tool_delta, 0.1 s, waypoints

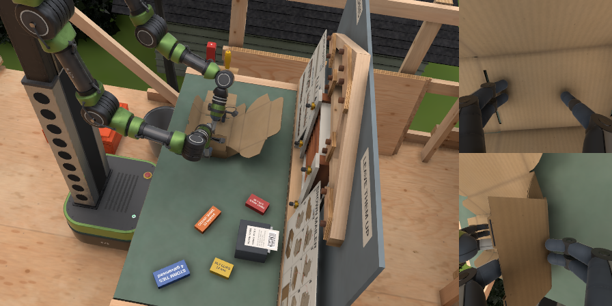R 6 1366 1062, 20 90 40, -13 42 -90, 30, tips 0 -24 129, 12 22 130, -12 24 131. L 37 1435 1207, 0 100 0, -33 0 -95, 83, tips 0 49 145, 12 -52 146, -12 -51 146. Base. Camera 1472, 5 80 60, 100 -6 0

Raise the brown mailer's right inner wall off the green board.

R504505488504500501499t500499500i500501501m500496498 L496500509500500501501t500502500i500501501m500501500 B500500500
